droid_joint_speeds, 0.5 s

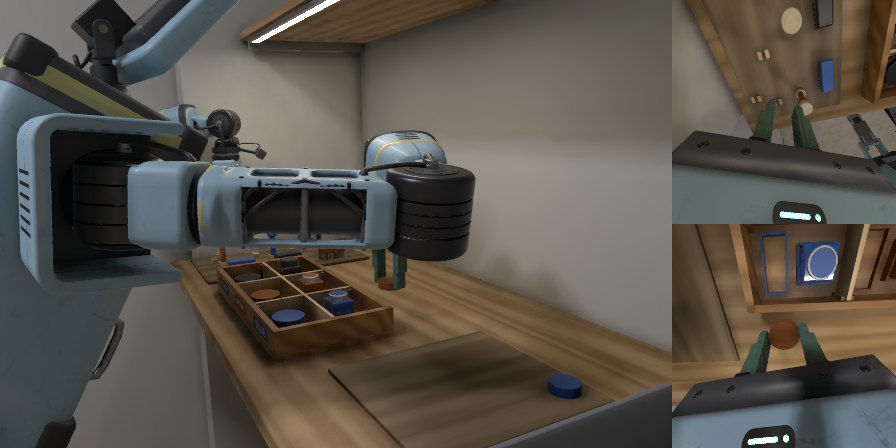R joints 115 43 -80 104 87 -97 -117, 514 -206 86, -1 -1 -100, 4 100 -1, 40. L joints 139 63 -99 105 -80 95 2, 491 353 154, 0 0 -100, -64 -77 0, 24. Torso joints 349. Base. Camera -85 -843 358, 59 78 -19, 79 -61 -4

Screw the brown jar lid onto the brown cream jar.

[0.05, -0.34, -0.03, 0.02, 0.02, -0.02, -0.34, 0.68, -0.01, 0.00, 0.00, 0.00, 0.00, -0.01, 0.00, 0.78, 0.004, 0.000, 0.000, 0.000]
